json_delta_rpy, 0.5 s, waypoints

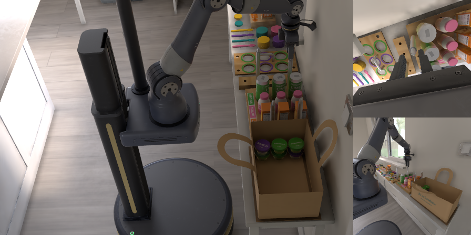R 551 191 219, 4 0 -100, -1 -100 0, 30. Base. Camera 256 -1338 1468, -9 69 -72, 99 2 -11

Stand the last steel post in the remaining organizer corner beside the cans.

{"arm": {"position": {"x": -92.8, "y": 51.2, "z": 44.1}, "rotation": {"roll": -0.1, "pitch": 1.9, "yaw": 0.1}, "grip": 0.32}}
